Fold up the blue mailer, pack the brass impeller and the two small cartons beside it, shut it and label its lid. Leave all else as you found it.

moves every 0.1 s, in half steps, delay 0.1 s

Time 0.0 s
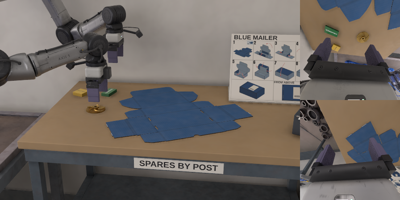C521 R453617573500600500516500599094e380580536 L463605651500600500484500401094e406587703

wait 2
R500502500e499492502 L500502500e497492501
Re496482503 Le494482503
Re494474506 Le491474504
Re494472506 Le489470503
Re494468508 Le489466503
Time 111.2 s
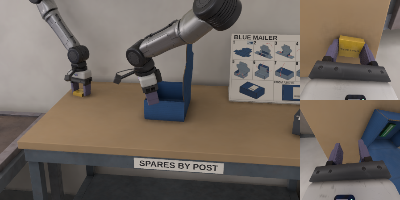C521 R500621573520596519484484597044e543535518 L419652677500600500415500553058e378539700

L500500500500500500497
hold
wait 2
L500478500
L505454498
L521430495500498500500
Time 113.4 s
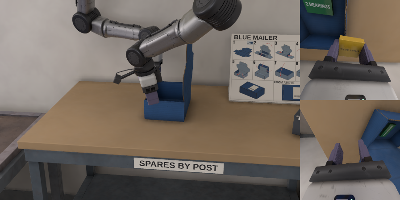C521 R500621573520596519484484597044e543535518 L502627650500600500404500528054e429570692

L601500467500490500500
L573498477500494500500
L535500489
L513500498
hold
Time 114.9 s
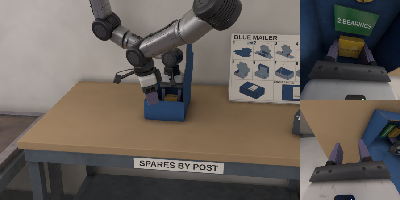C521 R500621573520596519484484597044e543535518 L521650644499600500402499522054e452575678

L498512499
L500504500
hold
hold
hold
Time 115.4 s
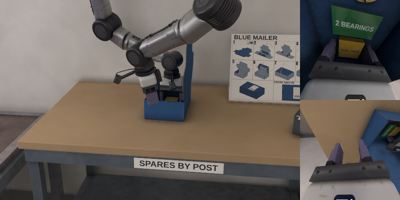C521 R500621573520596519484484597044e543535518 L521652644499600500402499522071e453576677

hold
hold
R511494501504488493500e522508505 L500476500
R522486501511474483500e546516511 L500450500
R538478502519460472500e572520518 L502418501
R546472499523448465500e574510514 L501398503500500500497
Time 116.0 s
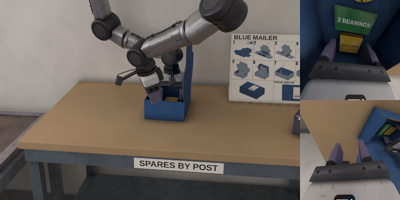C521 R503619573525593527471480594044e548536519 L521645644499600500402499522071e451575678

R550470499525442461500e566496508 L504388514498498499500
R550468499526442459500e559488504 L506390528495498502500
R547466500526442459500 L509398548491500504500
R544468503524446463500 L511412560491500504497
R527480501515464476500 L510446546494500503500
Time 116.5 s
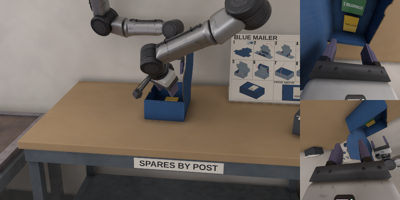C521 R515611573531573561423481561044e565535521 L522618651499600496402500521065e449572688

L503480520496500503497
hold
L498502499500500500497
hold
L500500500500500500497
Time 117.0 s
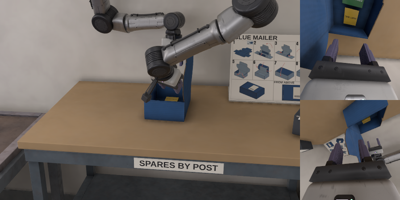C521 R517609573529567568416484552044e570534522 L523614655498600494402499521059e450570692

R500500500 L500500500
L500500500500500500497
R502500501 L502500501 B500501499
R506500501502498501500 L502500501500498500497 B499502496
R512500504502496501500 L503500504 B498504493
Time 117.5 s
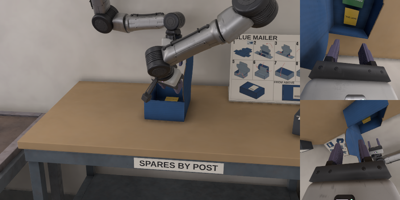C521 R518609573529568568416484552044e570534522 L523614655498600494402499521050e450570692

R519500503500496500500 L505500503500496500497 B498506489
R525500504500494500500 L508500506500494500500 B498508486
R530500507500494500500 L510500507500492500497 B497509483
R533500506500492500500 L511500506500492500500 B496510481
R536500505500492500500 L511500506500492500500 B496511479
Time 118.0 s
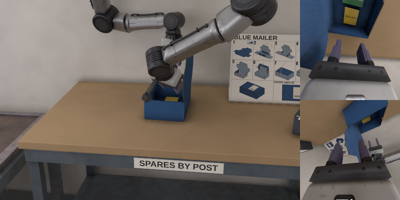C521 R518609573529567568416484552044e569532520 L523614655498600494402499521044e450570694

R539500507500492500500 L513500509500492500500 B496512478
R540500510500492500500 L514500512500492500500 B495512477
R538500509500490500500 L515500510500490500500 B495512477
R537500508500490500500 L513500509500490500500 B495512477
R537500511501492498500 L514498512500492500500 B495511478
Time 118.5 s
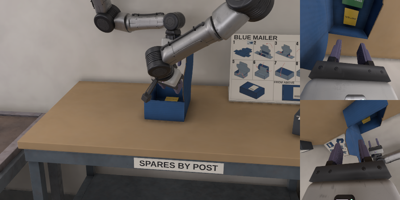C521 R517609573529567568416484552044e565529517 L523614655497600493402499521044e452570697

R534500509500492500500 L511500510500492500500 B495510479
R533500506500492500500 L510500507500492500500 B495509481
R529500509500494500500 L511500510500494500500 B496508484
R521500507500496500500 L508500506500496500500 B497507487
R517500507500496500500 L507500508 B497505490
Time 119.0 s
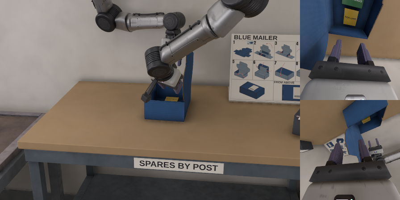C521 R517610573529567568416484552044e560526514 L523614655497600493402499522044e453570699

R511500501 L505500503501498498500 B498503494
hold
hold
hold
hold
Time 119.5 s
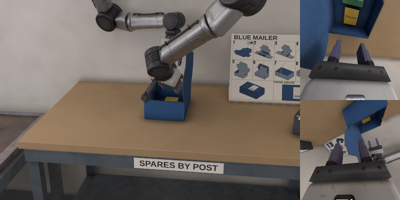C521 R517610573529567568416484552044e559525513 L523614655498600494402499522044e453570700

R500500500
hold
hold
hold
Le491510484
Le480520465
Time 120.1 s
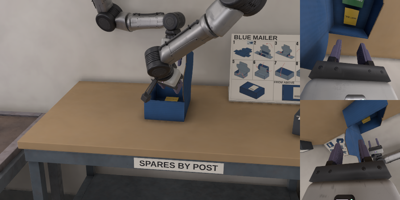C521 R517610573529567568416484552044e559525513 L523614655498600494402499522044e453570700

Le476524451
Le480520456
hold
hold
hold
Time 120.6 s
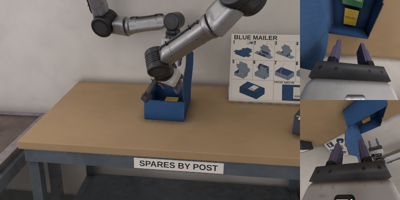C521 R517610573529567568416484552044e559525513 L523614655498600494402499522044e449574691

hold
hold
hold
Re485492490
Re472484481
Re467482478
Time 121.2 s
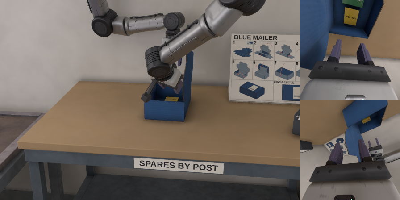C521 R517610573529567568416484552044e558525512 L523614655498600494402499522044e449574691

hold
hold
hold
hold
R518486500510476485500e536494512 L506464531495500502500
R535474498519454469500e564482520 L514430559487498502500
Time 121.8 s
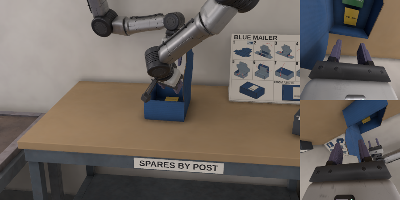C521 R517610573529567568416484552044e554522509 L523614655498600494402499522044e449574691

R543472500521452468500 L537418567485498503500
R527480501517466477500 L554432547484500505500e554470535
R511490497508482489500 L570458517483500507500e576466524
R503496499503494495500 L581480497484500505500
L571494485489500503500
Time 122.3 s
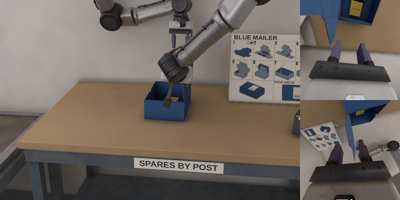C521 R524604573517552584402497522044e565518513 L533598667494598481402499521044e459568700

L551500484492500503500
R500500500 L526502493
hold
hold
hold
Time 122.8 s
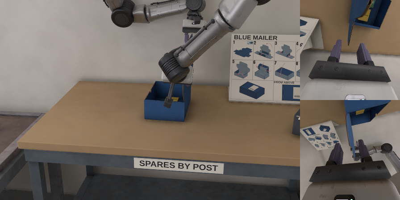C521 R524604573518551584402498522044e565518513 L544597665492597475402498521044e470564697

hold
hold
R503506508 L499512497
R506510519 L500524496
R511518531500498500500 L499540493500498500500
R512522538 L500548491
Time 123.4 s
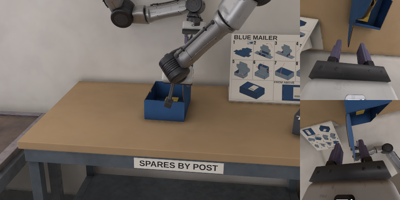C521 R525605574518551584402498522044e565519513 L544600664492597475402498521044e469565696

R513524543 L497544492499498497500
R513524541 L498532495499500497460
R512520533 L499516497500500500460
R508514524498498499460 L501506498500500500460
R505508512498498499460
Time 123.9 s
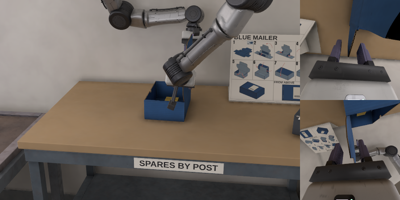C521 R528611584517551584402498521044e564525515 L544609663493596475402499520044e468566694

R502502505500500500460 L500500500500500500460
R500500500 L500500500500500500467
R500500500501500498463
hold
R500500500500500500500
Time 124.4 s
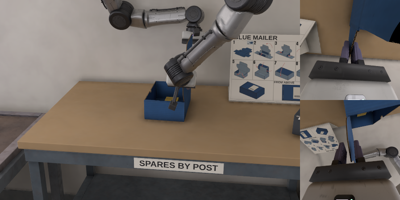C521 R528612586517552584402499520019e563526516 L544609662494596475402499520006e468567694

hold
hold
hold
hold
hold
R495500502500514500500 L495498502500486500500
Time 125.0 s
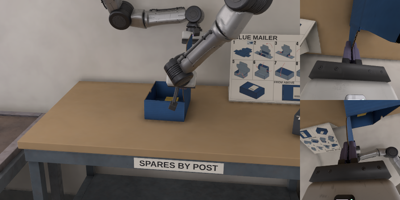C521 R528612586517552584402499520002e563526516 L544609662494597475402499520002e468567694

R487500502500530500500 L487498502500470500500
R476500508500550500500 L477500501500450500500
R470500514500564500500 L470500498500436500500
R469500520500578500500 L465500493500422500500
R471500525500586500500 L464500490500416500500e430536445
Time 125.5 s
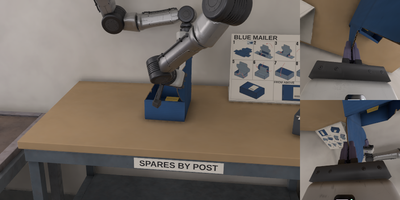C521 R524612588548551571417500556002e549532512 L539609662504597474402500482002e459571692

R474500532500588500500 L465500484500412500500
R480500534500586500500 L470500480500412500500
R485500537500584500500 L475500475500414500500
R491500538500582500500 L480500474500418500500
R496500534500576500500 L484500474499424502500
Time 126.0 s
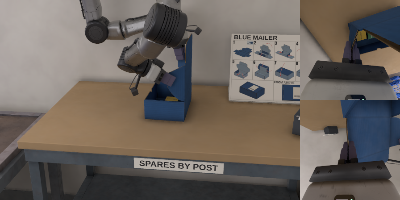C521 R518612596584552517480500598002e509547519 L532609658522597485443500418002e443578675

R500500530500564500500e413540579 L488500476500434500500
R499500522500548496500e442532567 L492500480499450497500
R498504517498534490500 L491504486497466492500
R489510512497518480500 L484510496494482481500
R480516508494508469500 L474516502493494471500
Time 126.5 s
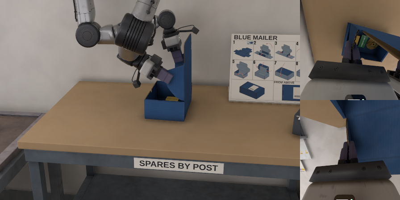C521 R518613602585548477526500597002e487556537 L529610653530595496486500401002e436580658

R474522507492502460500e466514552 L468522506491500461500
R472526506491500457500e450510564 L465526506491500457500
R472528506489498456500e447508569 L467530507491502457500
R476528503489496460500e458510566 L473530508494506460500
R483522498488488471500e483510541 L483522511500512470500
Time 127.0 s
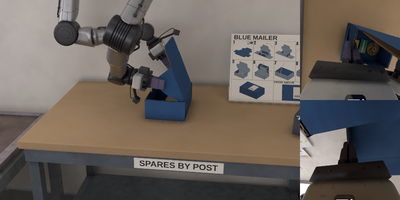C521 R511619603596513475525498597002e477560551 L521616654562578489485497401002e413578661

R488516493487482482500 L492514511506518480518
R496508491491486491500 L499506506506514489500
L501502503504506497500
R501500498500500500500
R501500498
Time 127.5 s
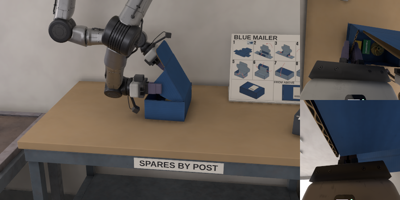C521 R509621602599500484516503599002e476561556 L519619656570569484475503403014e406576670

hold
L496498500
L482484504
L468464506502504501540
L461438505512520504540
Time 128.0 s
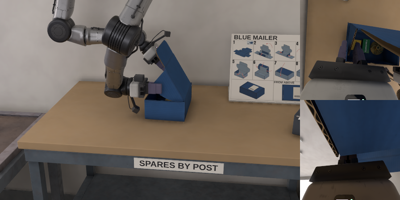C521 R509621602599501484516503599002e476561555 L517616657570570484475503403020e404576670

L465416497524540510540
L481410492534556513540
L495416484539566516540e569502579
L504424475541570517540
L507428465543570518534
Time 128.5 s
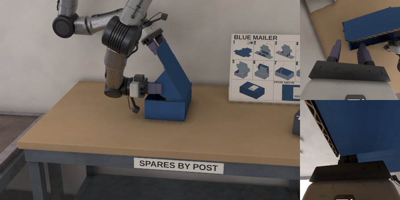C521 R509621602599501484516503599002e476561555 L511596655554581477437520425050e407574686

L511438454543570518500
L514450439541570517500
L518464419541572517500
L525478405541570517500
L535494396535560514500
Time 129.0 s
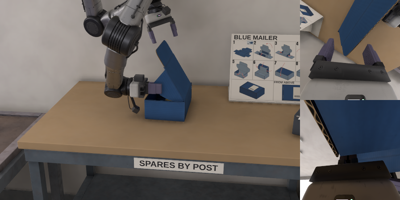C521 R509621602599501484516503599002e476561555 L515583639527595485404525485080e441574694

L542508400528546510500
L538516420519530508500
L527518444509516505500
L498526465500506500500
L469534481e462518498
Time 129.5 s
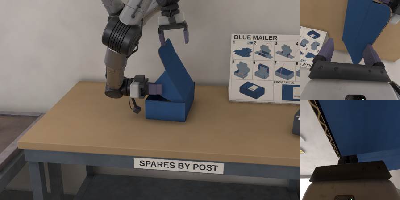C521 R510621601598500482518501598002e476561555 L523584621515599499403515521080e469570681

L452538504
L451540511
L461554509
L472564506
L487564502
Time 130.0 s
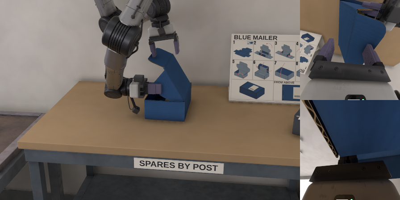C521 R509621602599500484516503599002e476561556 L513595621517598497404517520079e459573683

L500558500
L510548498
L513538498
L514528499
R502500501500500500500 L512520499
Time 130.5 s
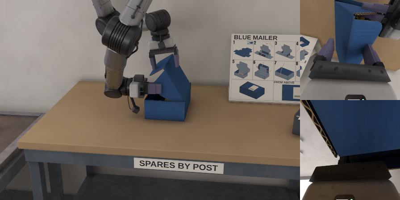C521 R509621602599500484516503599002e476561556 L514607620517599497403517520080e455574684

hold
L502502501
L494490503
L488480505
L486472504
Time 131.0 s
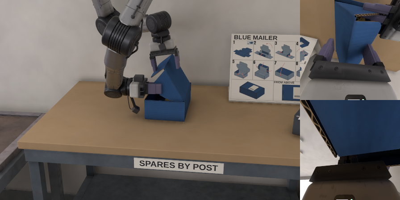C521 R509621602599500484516502599002e476561556 L514607620517599497404517520080e455574684

L489472503
L494482503
hold
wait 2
R500500500500500500518
hold
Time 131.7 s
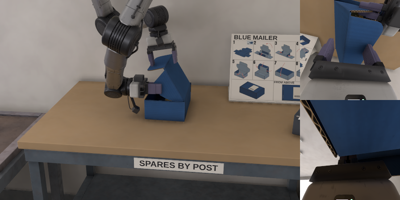C521 R509621602599500484516502599002e476561556 L512603621517599497403517520080e455574685

hold
hold
hold
hold
hold
hold
